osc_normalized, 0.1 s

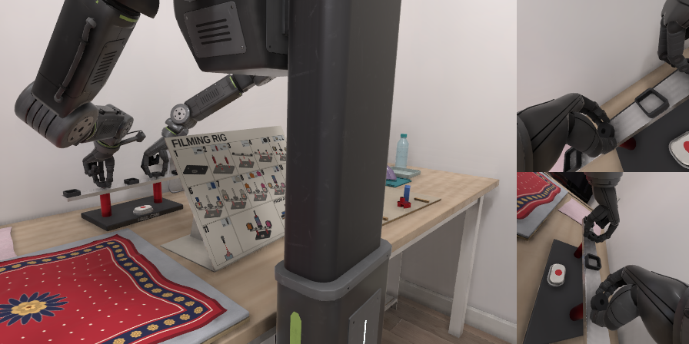R 592 -97 111, 0 -2 -100, 56 83 -2, 22, tips 12 21 104, 20 56 105, 5 57 105, -8 33 53, -18 33 48. L 587 70 113, -1 0 -100, -99 -11 1, 23, tips 13 -21 105, 20 -56 105, 5 -58 105, -8 -34 52, -17 -33 47. Base. Camera -362 472 356, 66 -72 -22, -74 -67 1

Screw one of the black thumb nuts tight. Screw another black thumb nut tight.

[0.000, -0.005, -0.002, -0.002, 0.005, -0.128, 0.82, 0.000, 0.000, 0.000, 0.000, 0.000, 0.000, 0.002, 0.007, 0.004, 0.000, 0.000, 0.000, 0.000, 0.000, 0.000, -0.001, 0.001, -0.006, 0.004, 0.000, -0.122, 0.80, 0.000, 0.000, 0.000, 0.000, 0.000, 0.000, 0.000, 0.000, 0.000, 0.000, 0.000, -0.009, 0.001, 0.000, -0.007, 0.000, 0.000, 0.000]
